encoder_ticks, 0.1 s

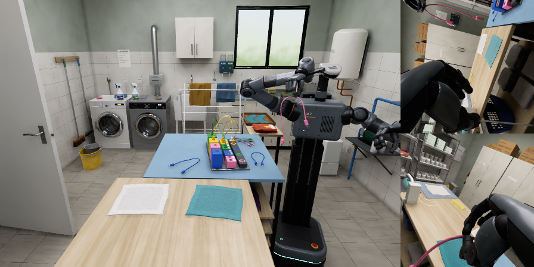R joints 109 86 -54 134 81 -113 105, 457 -197 514, 39 -2 -92, 72 -61 32, 0, tips 17 36 108, 24 50 109, 6 45 64, -14 43 56. L joints 23 61 6 107 -78 69 108, 535 203 320, 63 -20 -75, -1 97 -26, 36, tips 17 -20 124, 26 -73 124, 6 -73 124, -15 -73 121. Torso joints 704. Base. Camera 1685 -325 736, -90 -26 -34, -28 96 0
3293,3029,1432,3574,2972,762,3241,0,17,36,108,24,50,109,6,45,64,-14,43,56,2312,2739,2117,3266,1165,2830,3280,36,17,-20,124,26,-73,124,6,-73,124,-15,-73,121,704,0,0,2048

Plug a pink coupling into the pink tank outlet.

3366,3000,1356,3566,2984,792,3279,0,20,53,99,23,36,98,6,45,64,-13,42,57,2312,2739,2117,3266,1165,2830,3280,36,17,-20,124,26,-74,124,6,-73,124,-15,-73,121,704,0,0,2048
